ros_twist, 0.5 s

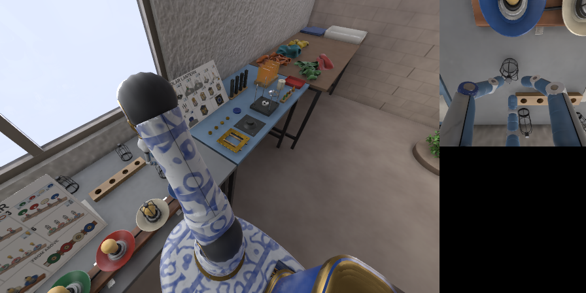R 502 -106 978, 1 0 -100, 52 86 0, 35, tips 0 -26 147, 22 13 146, -22 13 146. Base. Camera -11 90 1602, 40 -51 -76, -78 -62 0

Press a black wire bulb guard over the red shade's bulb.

twist: {linear: {x: 0.013, y: -0.015, z: -0.029}, angular: {x: 0.00, y: 0.01, z: 0.01}}
gripper: {position: 0.035}
thumb: {thumb_x: 0.000, thumb_y: 0.000, thumb_z: 0.000}
index: {index_x: 0.000, index_y: 0.000, index_z: 0.000}
middle: {middle_x: 0.000, middle_y: 0.000, middle_z: 0.000}
cmd_vel: {linear: {x: 0.000, y: 0.000}, angular: {z: 0.000}}
